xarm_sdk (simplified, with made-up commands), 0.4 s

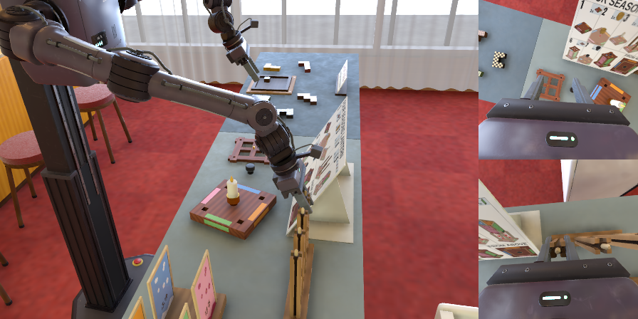R 721 -160 985, 42 2 -91, 5 -100 0, 23. L 473 322 1134, 49 12 -87, 24 -97 0, 58. Base. Camera 828 -1044 1694, -25 80 -54, 96 27 -6
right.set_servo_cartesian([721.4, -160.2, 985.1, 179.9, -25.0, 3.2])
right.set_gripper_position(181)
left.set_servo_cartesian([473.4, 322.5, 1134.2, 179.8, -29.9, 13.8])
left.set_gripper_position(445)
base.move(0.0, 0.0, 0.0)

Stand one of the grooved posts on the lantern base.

right.set_servo_cartesian([719.9, -159.2, 1012.2, 179.8, -25.0, 3.5])
right.set_gripper_position(1)
left.set_servo_cartesian([473.5, 322.5, 1134.1, 179.8, -29.9, 13.7])
